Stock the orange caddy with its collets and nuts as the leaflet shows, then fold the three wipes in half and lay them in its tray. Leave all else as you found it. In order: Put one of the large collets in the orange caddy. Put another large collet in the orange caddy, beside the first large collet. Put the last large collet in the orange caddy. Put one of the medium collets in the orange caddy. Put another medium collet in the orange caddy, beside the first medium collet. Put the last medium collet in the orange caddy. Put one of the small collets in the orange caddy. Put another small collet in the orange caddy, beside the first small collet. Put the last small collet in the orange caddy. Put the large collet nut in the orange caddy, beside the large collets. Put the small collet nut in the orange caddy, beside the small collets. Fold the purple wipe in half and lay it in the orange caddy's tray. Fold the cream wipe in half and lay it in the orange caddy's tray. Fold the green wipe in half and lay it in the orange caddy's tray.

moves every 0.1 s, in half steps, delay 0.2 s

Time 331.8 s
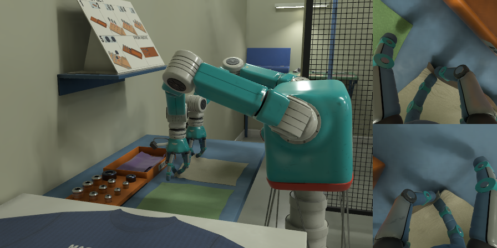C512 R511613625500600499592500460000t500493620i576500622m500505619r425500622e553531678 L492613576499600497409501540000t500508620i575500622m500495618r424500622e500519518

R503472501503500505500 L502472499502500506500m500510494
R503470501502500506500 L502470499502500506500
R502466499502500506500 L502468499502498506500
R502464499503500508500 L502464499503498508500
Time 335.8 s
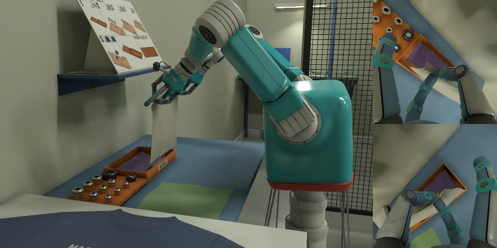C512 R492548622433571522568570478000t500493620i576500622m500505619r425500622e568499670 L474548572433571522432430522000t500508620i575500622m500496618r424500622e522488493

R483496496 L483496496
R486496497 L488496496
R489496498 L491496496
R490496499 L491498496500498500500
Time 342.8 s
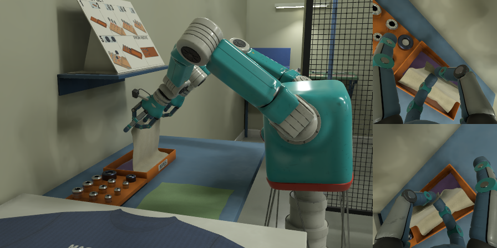C512 R474570624433571521568570478000t500493620i576500622m500505619r425500622e555512666 L457570574433571521432430522000t500508620i575500622m500496618r424500622e510499500

R484514505 L483514504
R484512505 L484514505
R484514505 L484512505
R484514505 L486512504
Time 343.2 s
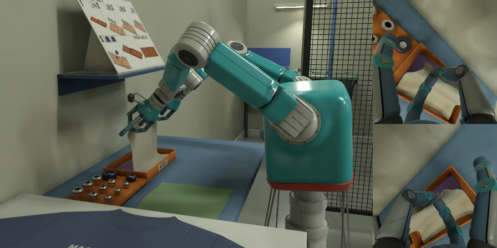C512 R470574625433571521568570478000t500493620i576500622m500505619r425500622e553515665 L453574575433571521432430522000t500508620i575500622m500496618r424500622e508502503

R486514504 L484514505
R486514504e493508493 L484514505
R484512505 L484514505
R484512505 L486514504
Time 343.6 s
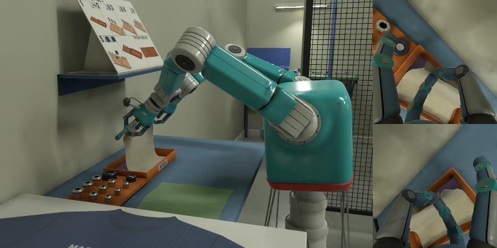C512 R466578626433571521568570478000t500493620i576500622m500505619r425500622e550519664 L449578576433571521432430522000t500508620i575500622m500496618r424500622e505506505

R484514505 L484512505
R484512505 L484512505
R484514505 L483512504
R486514504 L486514504
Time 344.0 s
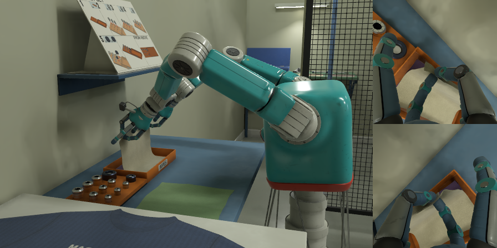C512 R463581627433571521568570478000t500493620i576500622m500505619r425500622e549521663 L445581577433571521432430522000t500508620i575500622m500496618r424500622e504508507

R486512504 L484514505
R486512504 L486512504e494510513
R486512504 L488510503
R489508505 L489508502
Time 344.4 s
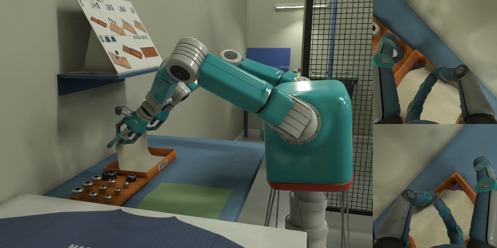C512 R459585628433571521568570478000t500493620i576500622m500505619r425500622e547524662 L441585579433571521433429522000t500508620i575500622m500496618r424500622e502512509

R492506503 L492506503
R494504502 L494504502
R498502501 L497502502
R500500500 L498500501
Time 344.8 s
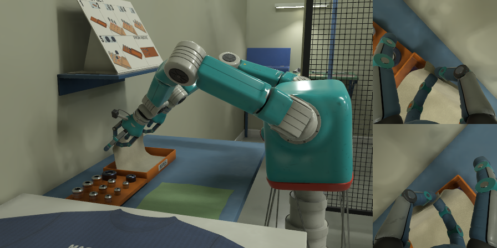C512 R456587629433571521568570478000t500493620i576500622m500505619r425500622e546527661 L439587579433571521433429522000t500508620i575500622m500496618r424500622e501513511

R500498500
hold
hold
hold
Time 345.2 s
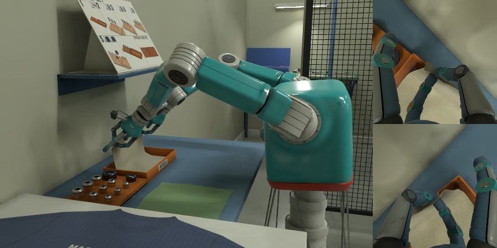C512 R455588629433571521568570478000t500493620i576500622m500505619r425500622e545528661 L438588580433571521433429522000t500508620i575500622m500496618r424500622e501514511

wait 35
R503498501 L502498499
R503500501 L502500499
R500502500 L502502499
R500504500 L502504499
R504506500 L502506499
R506508498 L504508500499500498500
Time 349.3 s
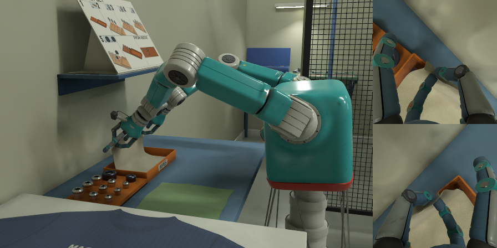C512 R455589629433571521568570478000t500493620i576500622m500505619r425500622e545528661 L438589580433571521433429522000t500508620i575500622m500496618r424500622e501515511

R506506498499502498500 L506506498498502497500
R508506497498502497500 L508504497
R510504496498500497500 L510504496499502498500
R511504498500500496500 L511506495498502497500
